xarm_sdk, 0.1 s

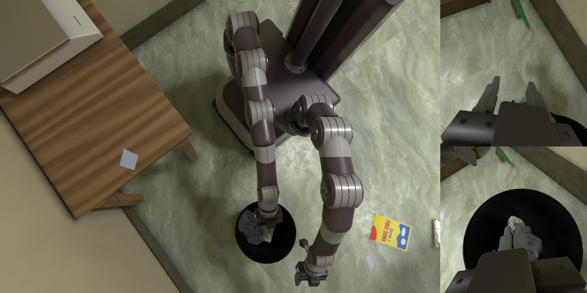R 412 443 339, 34 61 -72, 88 -48 1, 7. L 416 657 365, 34 44 -83, 79 -61 0, 52. Camera 481 224 1477, -11 -14 -98, -79 61 0
right.set_servo_cartesian([411.8, 442.7, 338.6, 179.3, -44.0, 61.6])
right.set_gripper_position(61)
left.set_servo_cartesian([416.0, 656.6, 365.5, 179.9, -34.2, 52.3])
left.set_gripper_position(469)

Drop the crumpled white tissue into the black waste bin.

right.set_servo_cartesian([412.5, 444.5, 318.7, 179.9, -44.7, 61.1])
right.set_gripper_position(423)
left.set_servo_cartesian([416.3, 656.6, 365.6, 179.9, -34.2, 52.3])
